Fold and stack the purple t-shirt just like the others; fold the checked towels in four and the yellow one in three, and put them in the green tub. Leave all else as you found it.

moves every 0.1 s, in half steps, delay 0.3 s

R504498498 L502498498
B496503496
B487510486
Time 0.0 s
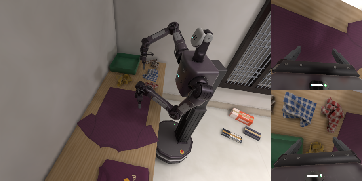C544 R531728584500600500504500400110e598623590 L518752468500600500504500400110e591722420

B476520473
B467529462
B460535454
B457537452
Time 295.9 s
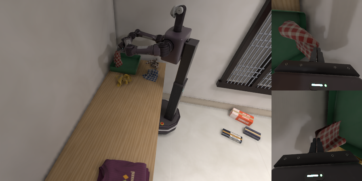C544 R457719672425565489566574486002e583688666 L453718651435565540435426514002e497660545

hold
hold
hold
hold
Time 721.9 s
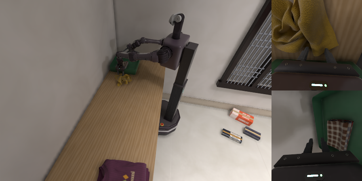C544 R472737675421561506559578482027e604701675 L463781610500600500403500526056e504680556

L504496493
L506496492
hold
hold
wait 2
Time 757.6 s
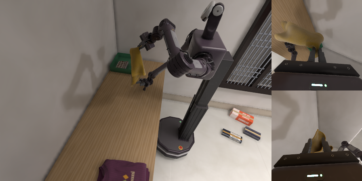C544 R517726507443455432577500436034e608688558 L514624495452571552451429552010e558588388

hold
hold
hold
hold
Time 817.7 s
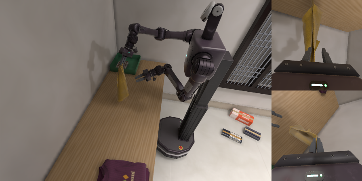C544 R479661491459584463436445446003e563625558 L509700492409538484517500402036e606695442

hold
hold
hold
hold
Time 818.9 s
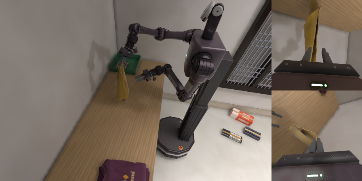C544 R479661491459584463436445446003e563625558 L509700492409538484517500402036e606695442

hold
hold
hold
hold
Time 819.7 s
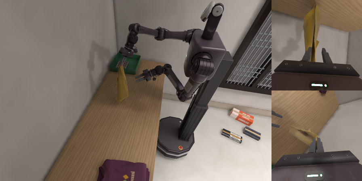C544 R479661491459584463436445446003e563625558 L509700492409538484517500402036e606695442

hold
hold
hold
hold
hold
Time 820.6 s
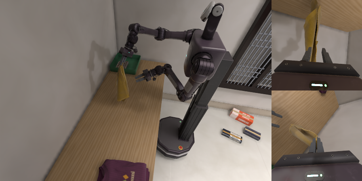C544 R479661491459584463436445446003e563625558 L509700492409538484517500402036e606695442

hold
hold
hold
hold
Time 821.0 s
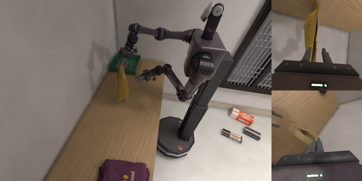C544 R479661491459584463436445446003e563625558 L509700492409538484517500402036e606695442

hold
hold
hold
hold
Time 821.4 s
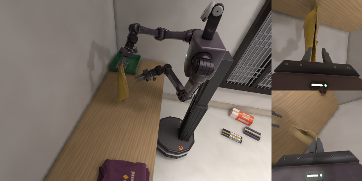C544 R479661491459584463436445446003e563625558 L509700492409538484517500402036e606695442

hold
hold
hold
L502498495500504500500e505498491
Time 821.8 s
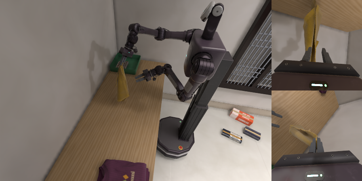C544 R479661491459584463436445446003e563625558 L509700492409538484517500402036e606695442

L501498488500508500500e514500478
L498498477500514500500e523504459
L496498467500520500500e527506438
L494496461501526502500e519502410
L495496459501532502497
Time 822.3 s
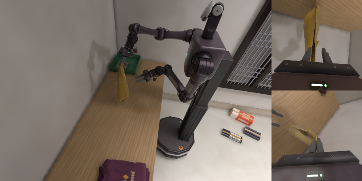C544 R479661491459584463436445446003e563625558 L509700490408538489511500401036e610695437

L495496459500534500500
L493496459500532500500
L494496461501532502500
L495496465501532502500
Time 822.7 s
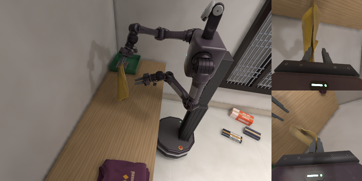C544 R479660491459584463436445446003e563625558 L507700481408537510489500401036e613693414

L499496468500532500500
L497498469500534500500
L492500468500534500500
L486500469500534500500
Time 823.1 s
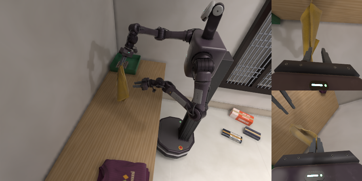C544 R479661490459584463436445446003e563625558 L505699472413537532466500406033e612682387

L478500470499534498500
L472498471499532498500
L465498472500532500500
L462500473500532500500
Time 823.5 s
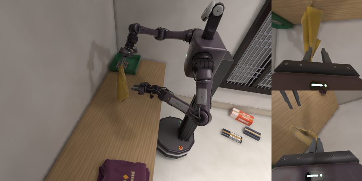C544 R479661490459584464436445446003e563625558 L501699465424537553443499418033e606667371

L461498476500532500500
L461498482500532500500
L461498491500532500500
L463498501500532500497
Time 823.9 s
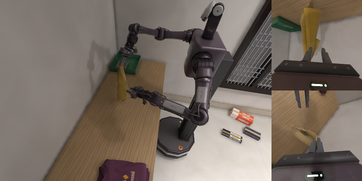C544 R479661490459584463436445446003e563625559 L492699459439537570424500435033e597660368

L465498509500530500500
L463500515500528500500
L456502520500528500500
L452504524498528501500
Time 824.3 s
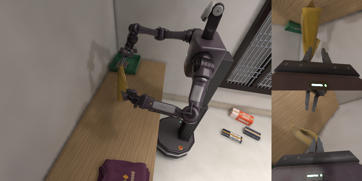C544 R479661490459584464436445446003e563625559 L483699458458537583411500455033e583660373

L451506527498528501500
L455508527500526500500
L467506524500522500500e402442590
L480506520499520498500e418436590
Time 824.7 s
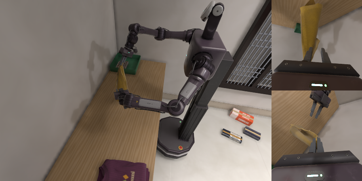C544 R479661490459584464436445446003e563625559 L472702463477537590403500475030e563657387

L486504513498518501500e431444599
L491500515497514503500e450462599
L499502522496514502500e469480586
L506508528498512501500e485498568
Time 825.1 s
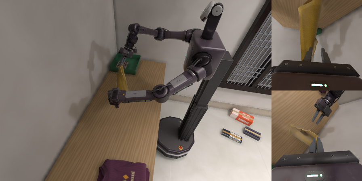C544 R479661491459584464436445446003e563625559 L466704467493536593400501492030e545645406

L511508526500510500497
L513506518500506500500
L512502512500504500500
hold
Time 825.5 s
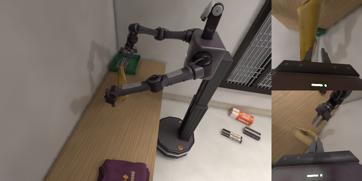C544 R479661491459584463436445446003e563625559 L465705472501537593400500502030e541643419

hold
hold
hold
hold
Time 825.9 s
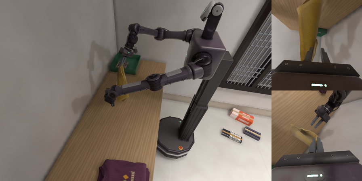C544 R479661490459584463436445446003e563625559 L465706473503537593400500504027e541643421

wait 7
L509496505
L509498509
L508500514
L508502518e501508508
L509502520
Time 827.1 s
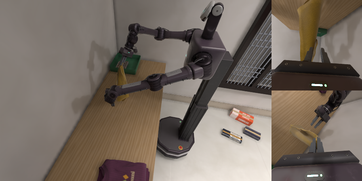C544 R479661490459584463436445446003e563625559 L465706474503537593400500503027e541644421

L508502523
L507504525e502510519
L509506525e502510514
L508504523e501510517
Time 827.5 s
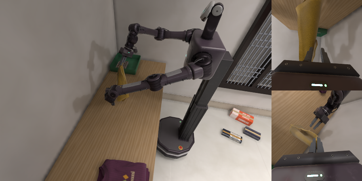C544 R479661491459584463436445446003e563625559 L465708477503537593400500504027e541645423

L509502525
L511502524
L509500520e503508516
L510500513e501506508
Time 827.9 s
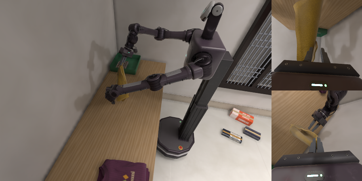C544 R479661490459584464436445446003e563625559 L464710483503537593400500504027e541646424

L510498507e501506508
Le500504511
hold
hold
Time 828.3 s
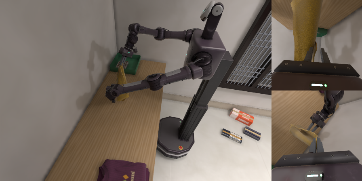C544 R479661491459584463436445446003e563625559 L464711486503537593400500504027e542647425

hold
hold
L512496501
hold
L509496500500500500489
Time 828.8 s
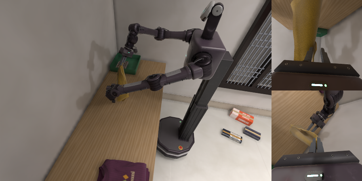C544 R479661490459584463436445446003e563625559 L464711486503537593400500503027e542647425

L510494502
hold
L511494504
hold
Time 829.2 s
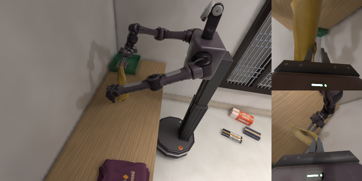C544 R479661490459584463436445446003e563625559 L464711486503537593400500504027e542647425

L510496502498500501485
hold
hold
hold
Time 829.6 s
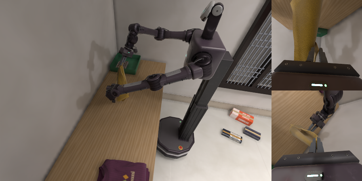C544 R479661490459584463436445446003e563625559 L464711487503538593400500504004e542647425

hold
hold
hold
hold
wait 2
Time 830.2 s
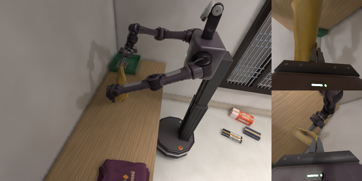C544 R479661490459584463436445446003e563625559 L464711487503538593400500504003e542647425

hold
R506498504501498502500
R506498508503496503500 L512494501498498501500
R509498516506490504500 L513490501496496502500
R512498521511486504500 L514488498493496503500
R511498526513482505500 L516486497491496504500
R512496527514478507500 L515484500491496504500
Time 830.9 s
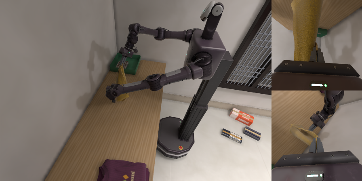C544 R479661491459584464438445443003e563625560 L465711487502539592400500503003e542646420

R513496529516478506500 L516484502490496502500
R514498531516478506500e503476516 L516484502488498503500
R514498531517476508500e505470520 L515484500489498505500
R514496531517476508500 L516482502491496504500
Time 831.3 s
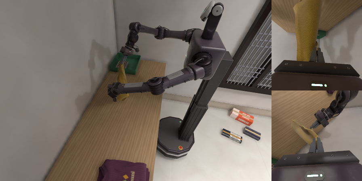C544 R481660497460586467450449430003e564623563 L467708486498544590400497500003e543642409

R513494529516478506500e507468516 L516482502491496504500e505496482
R513498529516478506500e511464519 L515484500489496505500
R514494531517478508500e510466517 L515480500489496505500
R514496531516478506500e512470517 L514478502491496504500
